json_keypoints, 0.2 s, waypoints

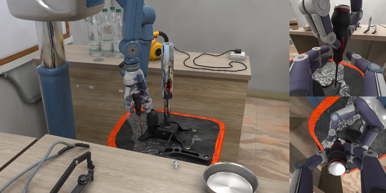R 418 -158 821, 8 6 -99, 43 90 9, 26, tips 0 -24 145, 12 19 146, -12 19 146. L 419 -149 780, 33 -93 -12, -94 -33 -9, 40, tips 0 29 145, 12 -28 147, -12 -28 147. Camera 831 -1193 1364, -31 85 -42, 94 34 -2
{"right": {"points": [407.6, -165.1, 940.1, 407.9, -178.5, 818.7, 427.7, -137.4, 822.9], "thumb": [0.0, -24.0, 144.8], "index": [11.5, 18.9, 146.3], "middle": [-11.5, 18.8, 146.1]}, "left": {"points": [379.1, -36.5, 793.9, 391.2, -158.4, 777.0, 447.3, -139.0, 782.3], "thumb": [0.0, 28.9, 145.4], "index": [11.5, -27.7, 146.6], "middle": [-11.5, -27.7, 146.5]}}

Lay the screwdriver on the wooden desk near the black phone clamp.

{"right": {"points": [407.4, -164.9, 940.7, 410.9, -171.7, 819.9, 424.3, -143.8, 822.7], "thumb": [0.0, -7.7, 138.8], "index": [11.5, 4.4, 141.2], "middle": [-11.5, 5.0, 141.2]}, "left": {"points": [374.4, -25.4, 795.7, 383.8, -148.2, 778.7, 445.3, -126.9, 784.4], "thumb": [0.0, 31.1, 145.4], "index": [11.5, -30.1, 146.6], "middle": [-11.5, -30.6, 146.5]}}
